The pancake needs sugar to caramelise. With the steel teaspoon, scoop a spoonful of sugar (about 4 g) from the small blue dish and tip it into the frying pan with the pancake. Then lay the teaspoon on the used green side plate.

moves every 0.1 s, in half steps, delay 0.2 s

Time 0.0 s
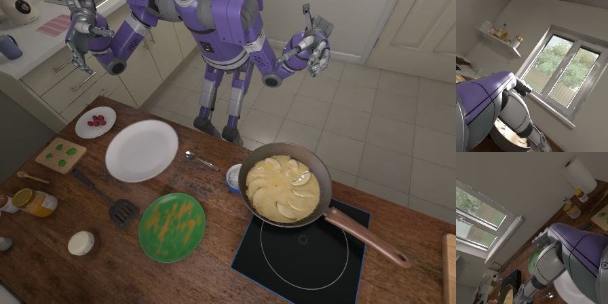C558 R400580386581512442442526423096t515488623i521606624m504606625r487607622e356637459 L535595376420513442450538578096t515512623i521394624m504394625r487393622e535664451

hold
R500502500 L500498500
Re503500508 L500492500e507488520
Re507498512 L500486500e510476530
Re509496518 L501478502e509470528
R499504498e513496523 L501474502e508468524
Re516496528 L500470500e507462522
Re519492531 L500464500498500501500e507458520
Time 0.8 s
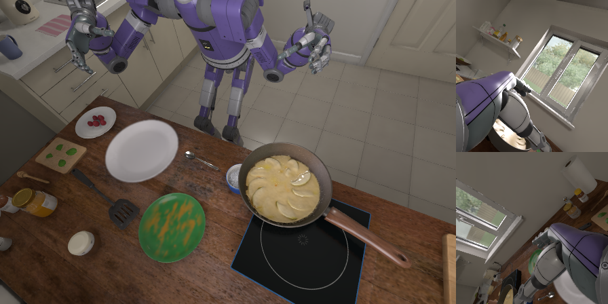C558 R400580387581512442442526423096t515488623i521606624m504606625r487607622e357637461 L535592376420513442450538578096t515512623i521394624m504394625r487393622e537659456

Re519490535 L500460500e507456520
Re522486539 L500458500e508454517
R500502500e523484540 L500458500e508452517
Re525482539 L500462500e505454516
Re523480537 L501462502e506456515
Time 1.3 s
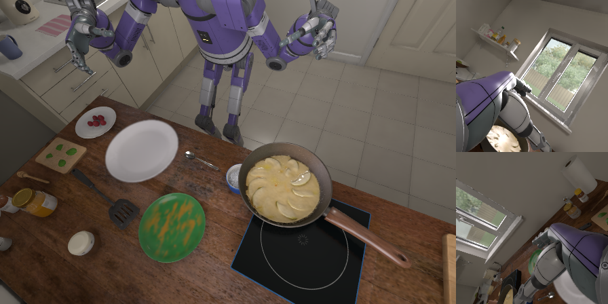C558 R400581386581512443442526423096t515488623i521606624m504606625r487607622e362634470 L535581376420512442450538577096t515512623i521394624m504394625r487393622e540647461

Re522478536 L500464500e505458514
R500500500e520480530 L500470500e506462515
Re517484522 L500478500e506470515
R501498502e511486514 L499484498e507476512
Re504490509 L499490498502500499500e508482511
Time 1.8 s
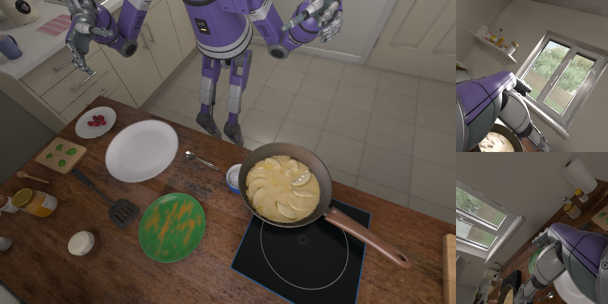C558 R399581386581512443442526423096t515488623i521606624m504606625r487607622e368629480 L535572377420512442450538577096t515512623i521394624m504394625r487393622e542636465

Le508488511
L500500500
hold
hold
hold
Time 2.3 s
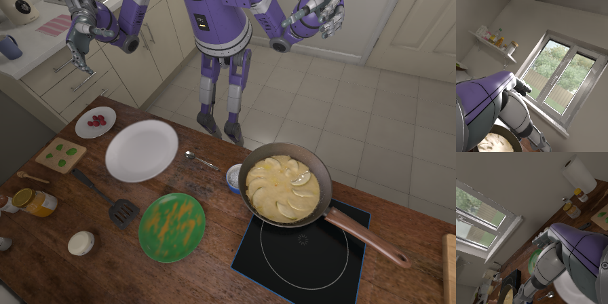C558 R400581386581512443442526423096t515488623i521606624m504606625r487607622e370627482 L535570376420513442450538578096t515512623i521394624m504394625r487393622e544631468

L499500498
L498504494502500499500
L494514485504500495500
L488526474504502492500e497506482
L479538463506504488500e493512470
L472548453508504481500e493512465
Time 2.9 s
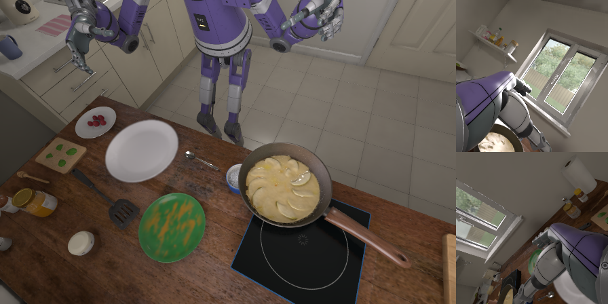C558 R400580387581512442442526423096t515488623i521606624m504606625r487607622e370627482 L534571375420515442451538578096t515512623i521394624m504394625r487393622e544631467

L463558445510506477500e494510462
L454566439512508473500e492510456
L444574437513510468500e491510452
L432580434513512460500e489510446
L425584434511514454500e488508441
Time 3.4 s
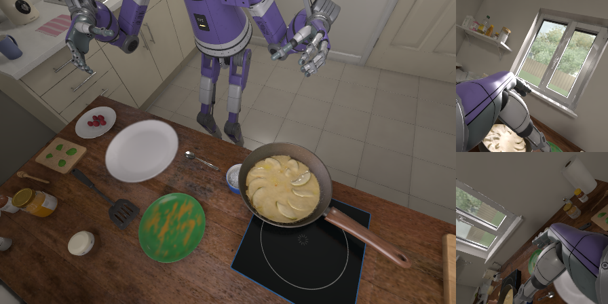C558 R400580387581512442442526423096t515488623i521606624m504606625r487607622e370627482 L526586362421533448462540584096t515512623i521394624m504394625r487393622e542634457

L420584441510516450500e487504440
L414584447509518446500e486502438
L415582454508520441500e484498436
L418578462506522438500e483496438
L425572467503522435500e482494441
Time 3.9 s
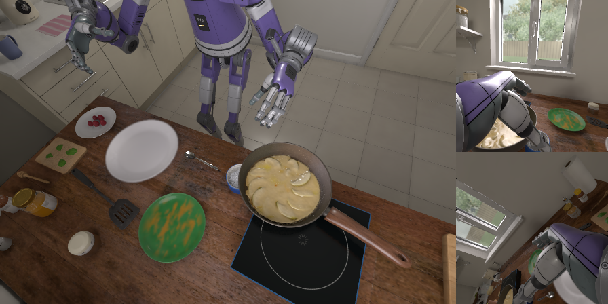C558 R400580387581512442442526423096t515488623i521606624m504606625r487607622e370627482 L505610346437569464493541591096t515512623i521394624m504394625r487393622e538636442

L431568472499522433500e484492442
L441558479496522432500e484490446
L452548484495522434500e485488451
L462538483493520435500e486486452
L472530486492518440500e487486460
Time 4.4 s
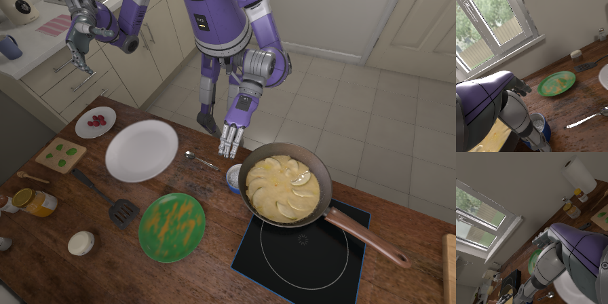C558 R400581386581512442442526423096t515488623i521606624m504606625r487607622e370627482 L487631338483595473535531588096t515512623i521394624m504394625r487393622e533635426

L479520489490516444500e489488466
R500500500 L483512491490512450500
L490508493490510457500
L495504494492508466500
L495502494494508472500
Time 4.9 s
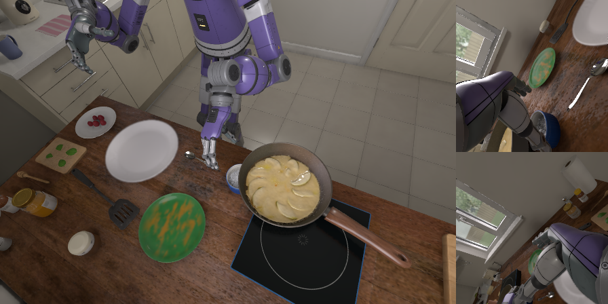C558 R400581386581512442442526423096t515488623i521606624m504606625r487607622e370627482 L481638334531588465561511579096t515512623i521394624m504394625r487393622e529631415

L496500495494506479500
L499500498496502488500
hold
hold
hold
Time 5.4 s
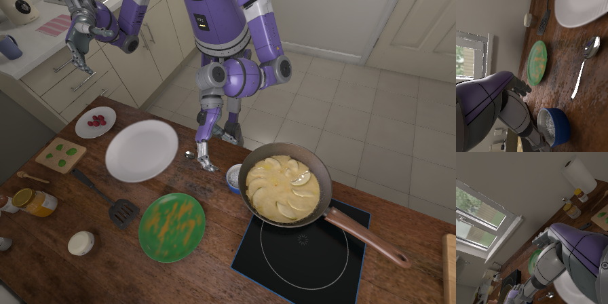C558 R400580386581512442442526423096t515488623i521606624m504606625r487607622e370627482 L481638332548577457566500575096t515512623i521394624m504394625r487393622e529629411

L507514492
L518530484
L529542478
L532550476503502500500
L527546477
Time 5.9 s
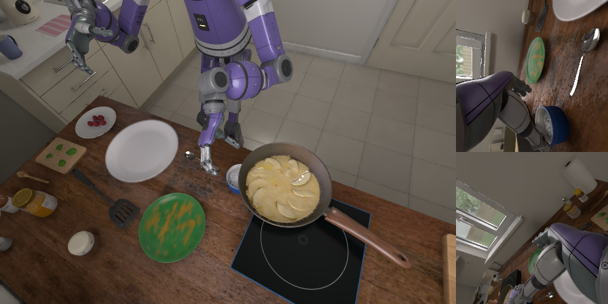C558 R400580386581512442442526423096t515488623i521606624m504606625r487607622e370627482 L484642330548576457566500575096t515512623i521394624m504394625r487393622e530629412

L523538480500500500500
L519532483
L519528485
L518524487
L513522488
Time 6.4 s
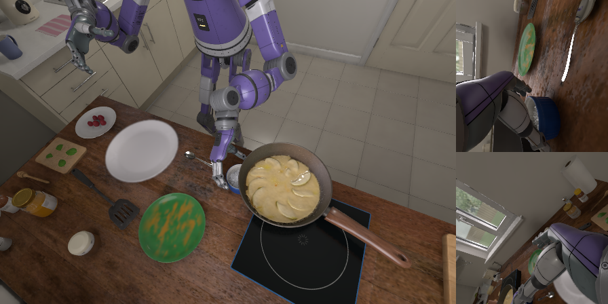C558 R400580386581512442442526423096t515488623i521606624m504606625r487607622e370627482 L490653324548577458566499575096t515512623i521394624m504394625r487393622e533629414

L508514494
hold
hold
Lt500498501i500502501m500503500r500503500
Lt500492501i500508501m500508500r500508500
Lt500489501i500511501m500512500r500512500
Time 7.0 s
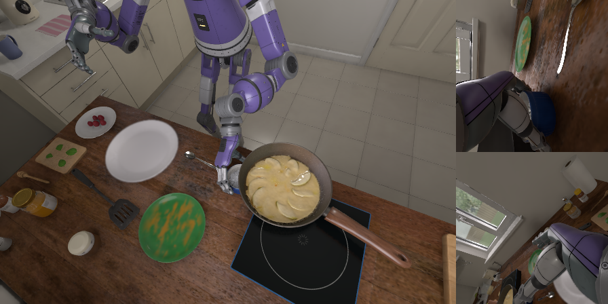C558 R400580386581512442442526423096t515488623i521606624m504606625r487607622e370627482 L493657322548577458566500575096t515512623i521394624m504394625r487393622e535629415

Lt500493500m500511500r500511500
Lt500495500i500499500m500499500r500505500
Li500500501m500499500r500504500
Lt500491502i500503501m500501500r500501500
Lt500488502i500508501m500504500r500502500
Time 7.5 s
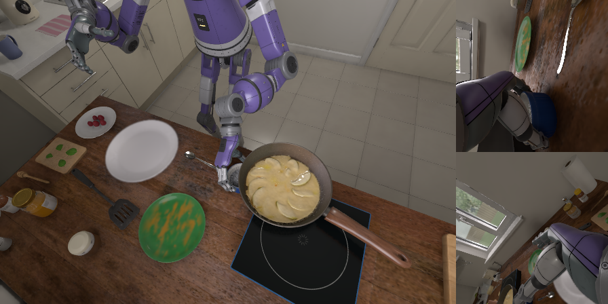C558 R400580386581512442442526423096t515488623i521606624m504606625r487607622e370627482 L493657322548577458566500575084t516504624i521404625m504404625r487406622e535629415

Lt500487501m500504500
Lt500488501
Lr500503500
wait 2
L494500515498500501500
L489500528
L486500538
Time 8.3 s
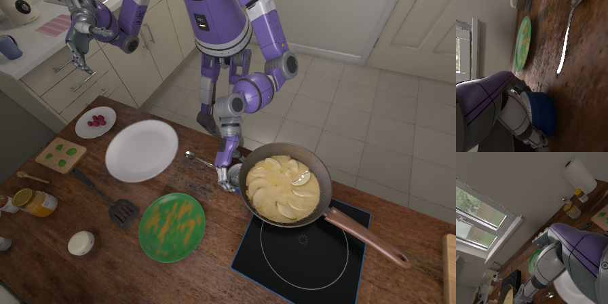C558 R400580386581512442442526423096t515488623i521606624m504606625r487607622e370627482 L493657322548577458566499575082t516501625i521406626m504404625r487405621e535629415

L486500541
L486500541
L486500541
L486500541
L486500541
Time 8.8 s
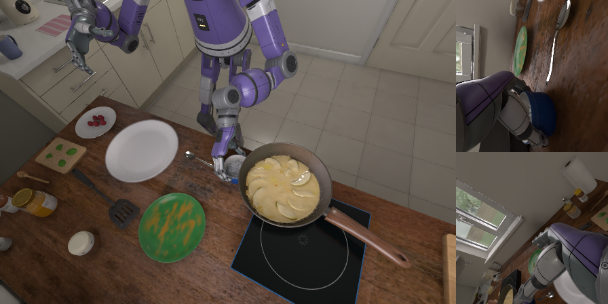C558 R400580386581512443442526423096t515488623i521606624m504606625r487607622e370627482 L489657332548577457567500575082t515501625i521406626m504403625r487405621e535631421

L488500537
L490500530
L493500518
hold
hold
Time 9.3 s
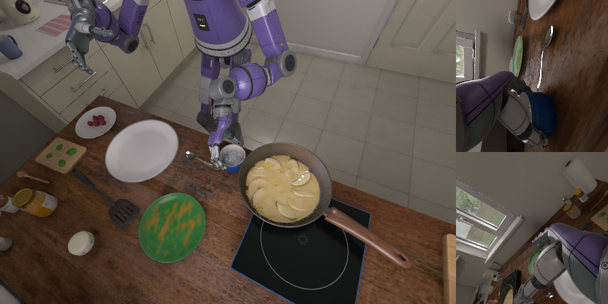C558 R400580386581512443442526423096t515488623i521606624m504606625r487607622e370627482 L486657342548577457567500575082t515501625i521406626m504403625r487405621e536634427

hold
hold
hold
Lt500494501i500502500m500502500r500502500
L498498501499500498500t500499500i500499500m500500501r500500501
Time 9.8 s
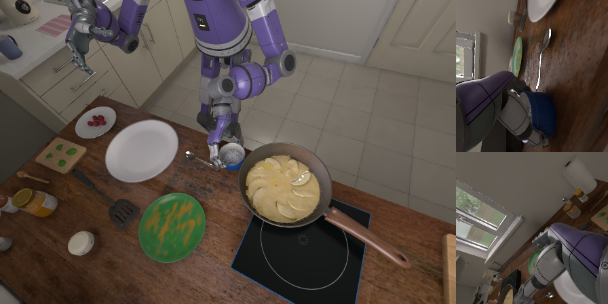C558 R400580386581512442442526423096t515488623i521606624m504606625r487607622e370627482 L486657343548577458566500575082t515501625i521406626m504403625r487405621e536634427

L490486507t500501500m500499500r500499500
L482470516498500501500t500501500i500498500m500498500r500498500
L473456523499500506500t500502500i500498500m500498499r500497499
L468452524500500510500t500503500i500497500m500497500r500497500
L471458517497500520500t500508499i500493499m500492500r500490500
L476466508496500528500t500508499i500493499
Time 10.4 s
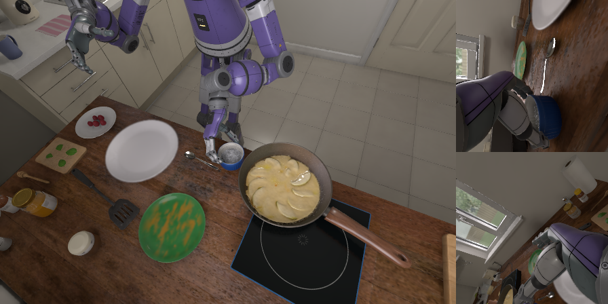C558 R400580386581512442442526423096t515488623i521606624m504606625r487607622e370627482 L482651346547577457567502575086t516503624i521403626m504401625r487403621e533635426

L482476503497500532500
L487482500495500534500
L488486497495500534500i500498499
L488490497495502534500t499500500
L489492496494502535500
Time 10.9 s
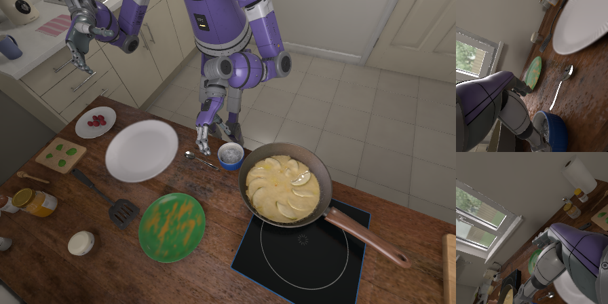C558 R400580386581512443442526423096t515488623i521606624m504606625r487607622e370627482 L475643348526585454564520574096t516512623i521397625m504394625r487393621e532636429

L491492494495500534500
L491492494497500535500
L491492494497500535500
L492492496496500531500
L493494498495500526500
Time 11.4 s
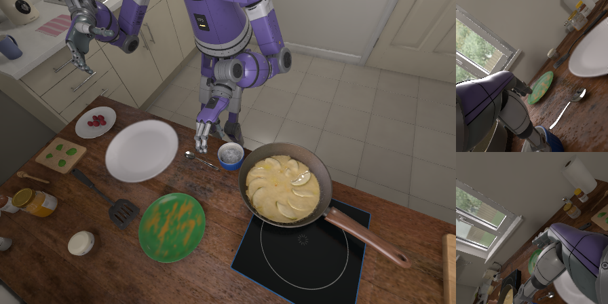C558 R400580386581512443442526423096t515488623i521606624m504606625r487607622e370627482 L471641347497587451554542573096t515512623i521398626m504394625r487393621e534637437

L494496499496502521500
L496498498498500514500
hold
L499500498500500503500
hold
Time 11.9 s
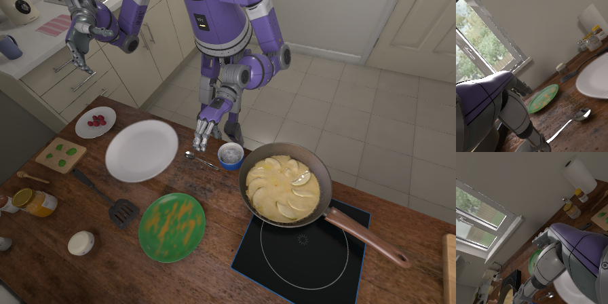C558 R400580386581512442442526423096t515488623i521606624m504606625r487607622e370627482 L469639346478583449543555571096t515512623i521398626m504394625r487393621e534638442

hold
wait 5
Li498496499m500510500r500503501
Li496496498m500535493r500525500
Li495497498m501555471r502559480
Li496499499m502550457r503561454
